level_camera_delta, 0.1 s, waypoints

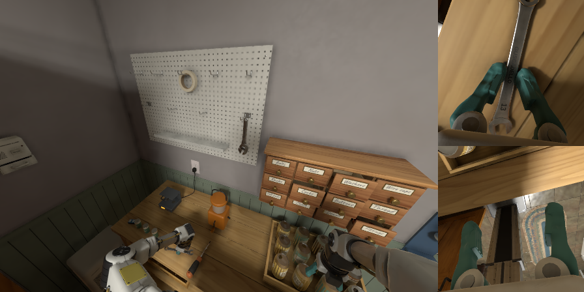R 351 620 234, 0 100 0, 90 0 -43, 72. L -225 906 471, -34 94 6, 19 0 98, 12. Camera 921, 0 46 89, 100 0 0

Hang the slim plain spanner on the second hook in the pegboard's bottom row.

R500500500500500500500 L490502497500552500498
